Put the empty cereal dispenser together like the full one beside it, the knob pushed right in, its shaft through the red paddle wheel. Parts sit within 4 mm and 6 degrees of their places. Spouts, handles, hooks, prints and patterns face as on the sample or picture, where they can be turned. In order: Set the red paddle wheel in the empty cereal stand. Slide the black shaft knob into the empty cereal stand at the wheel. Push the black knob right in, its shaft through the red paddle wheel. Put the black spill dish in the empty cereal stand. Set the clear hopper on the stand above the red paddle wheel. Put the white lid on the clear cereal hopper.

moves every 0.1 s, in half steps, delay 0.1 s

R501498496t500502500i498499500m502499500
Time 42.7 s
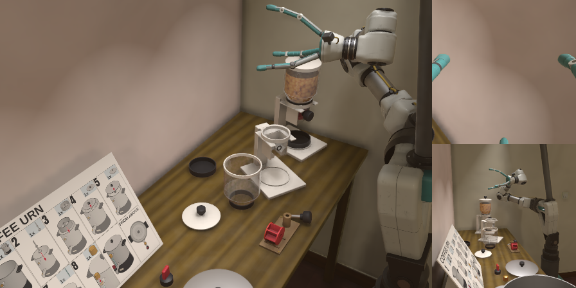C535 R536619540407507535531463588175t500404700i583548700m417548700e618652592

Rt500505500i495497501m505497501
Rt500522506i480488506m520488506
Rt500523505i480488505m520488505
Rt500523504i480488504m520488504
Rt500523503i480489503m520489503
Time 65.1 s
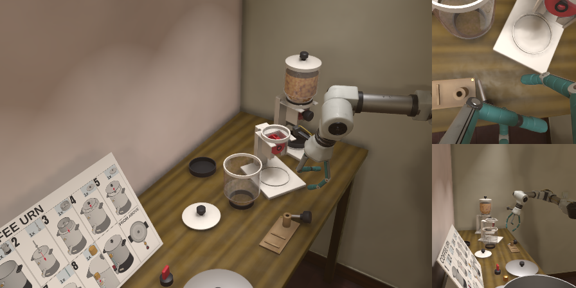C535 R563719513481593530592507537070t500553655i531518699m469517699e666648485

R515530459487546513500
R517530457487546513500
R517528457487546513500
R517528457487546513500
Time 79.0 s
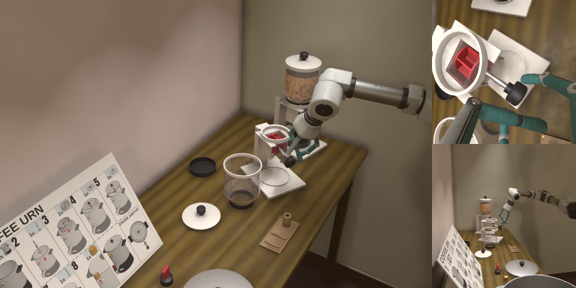C535 R557710539477588542542548423070t500553655i531518700m469518700e660651489

R514474474
R522458457
R528452449
R527454450
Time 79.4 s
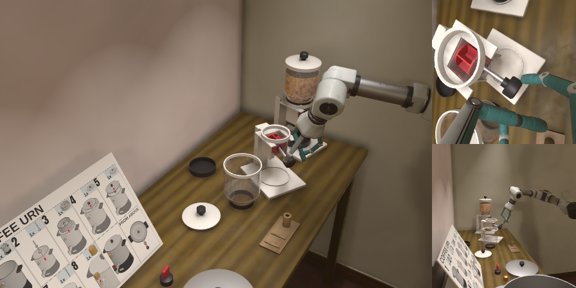C535 R559706535477588542542548423070t500553655i531518700m469518700e663650487

R522462457
R514474474
hold
hold
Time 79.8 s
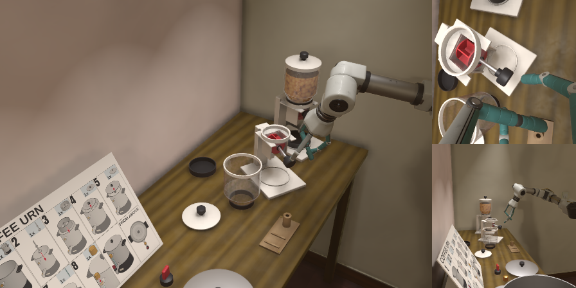C535 R562701528477588542542548423070t500553655i531518700m469518700e666647485

hold
hold
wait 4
R499496504497506503500t500443540i490494500m510494500
R494494514496514507500t500430542i495497500m505497500
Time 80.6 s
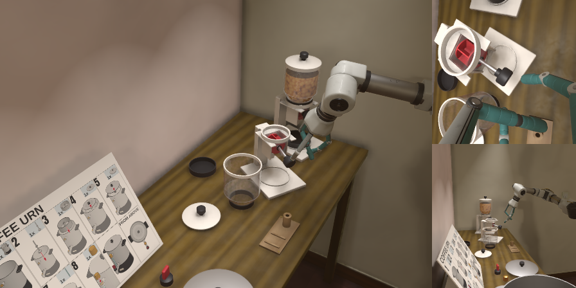C535 R562700529477588542541548422060t500542667i529517700m471517700e666647485

R487490524493526510500t500436531i501500500m499500500
R485486530490534513500t500460509
R482484533489538514500
R482482535487540516500t500489501e468520519
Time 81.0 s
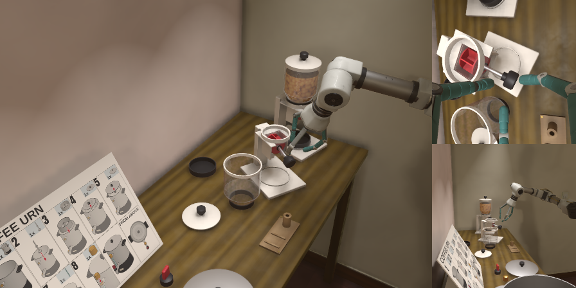C535 R560699533478589541526546415051t500471699i529517700m471516700e664648487

R482478535489540517500e463522520
R482474535489540517500
R483472534489540517500
R483472531490542516500
